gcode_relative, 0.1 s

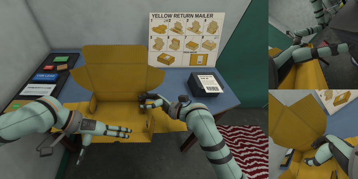R 482 -25 897, -5 100 -8, 94 1 -34, 42, tips 13 12 104, 18 67 106, 4 66 105. L 350 100 861, 0 -18 -98, -7 98 -18, 81, tips 92 13 55, 23 -120 82, 4 -129 86. Base. Head 0 35. Camera 190 1 1287, 68 0 -74, 0 -100 0

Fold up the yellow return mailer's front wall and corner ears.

T1 G91 G1 X0.0 Y0.0 Z0.0 A0.0 B0.0 C0.0 S46.4
T2 G91 G1 X-12.5 Y-7.9 Z-8.7 A-2.9 B-0.8 C1.2 S80.6
